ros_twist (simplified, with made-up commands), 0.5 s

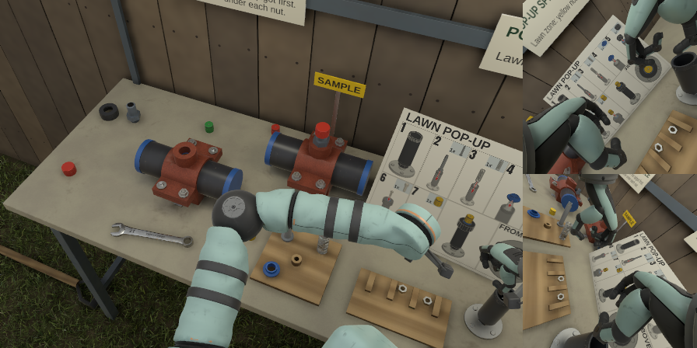R 554 -167 187, 0 0 -100, 82 57 0, 15, tips 14 20 91, 14 58 92, 6 37 62. L 562 -25 182, 0 0 -100, -98 20 0, 14, tips 14 -20 91, 14 -58 92, 6 -36 62. Base. Camera -11 55 1018, 58 26 -77, 40 -92 -1

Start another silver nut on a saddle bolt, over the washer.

right_twist: {linear: {x: 0.000, y: 0.002, z: 0.000}, angular: {x: 0.00, y: 0.00, z: 0.00}}
right_gripper: {position: 0.015}
right_thumb: {thumb_x: 0.000, thumb_y: 0.000, thumb_z: 0.000}
right_index: {index_x: 0.000, index_y: 0.000, index_z: 0.000}
right_middle: {middle_x: 0.000, middle_y: 0.000, middle_z: 0.000}
left_twist: {linear: {x: 0.002, y: 0.001, z: -0.001}, angular: {x: 0.00, y: 0.00, z: 0.00}}
left_gripper: {position: 0.014}
left_thumb: {thumb_x: 0.000, thumb_y: 0.000, thumb_z: 0.000}
left_index: {index_x: 0.000, index_y: 0.000, index_z: 0.000}
left_middle: {middle_x: 0.000, middle_y: 0.000, middle_z: 0.000}
cmd_vel: {linear: {x: -0.007, y: -0.030}, angular: {z: -0.001}}
